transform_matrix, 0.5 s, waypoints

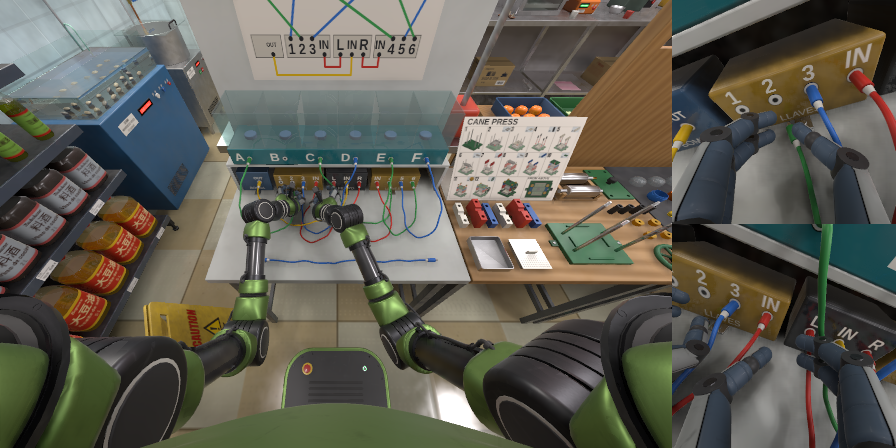R 683 42 878, 93 4 -36, 19 -90 39, 26, tips 0 -22 145, 12 21 147, -12 21 146. L 709 169 859, 91 2 -41, -14 -92 -37, 16, tips 0 17 146, 12 -16 146, -12 -16 147. Base. Head 0 55. Camera 106 1 1503, 57 0 -82, 0 -100 0
right matrix: 0.309 0.189 0.932 0.683 0.434 -0.900 0.038 0.042 0.846 0.393 -0.360 0.878; gripper: 0.026; thumb: 0.000 -0.022 0.145; index: 0.012 0.021 0.147; middle: -0.012 0.021 0.146
left matrix: 0.380 -0.145 0.914 0.709 -0.396 -0.918 0.019 0.169 0.836 -0.369 -0.406 0.859; gripper: 0.016; thumb: 0.000 0.017 0.146; index: 0.012 -0.016 0.146; middle: -0.012 -0.016 0.147
base: 0.000 0.000 0.000
head: -0.002 0.958

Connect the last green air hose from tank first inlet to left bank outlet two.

right matrix: 0.310 0.190 0.932 0.683 0.434 -0.900 0.039 0.042 0.846 0.393 -0.362 0.877; thumb: 0.000 -0.023 0.145; index: 0.012 0.020 0.147; middle: -0.012 0.022 0.146
left matrix: 0.381 -0.143 0.914 0.706 -0.396 -0.918 0.021 0.162 0.836 -0.369 -0.406 0.833; gripper: 0.017; thumb: 0.000 0.018 0.145; middle: -0.012 -0.016 0.146
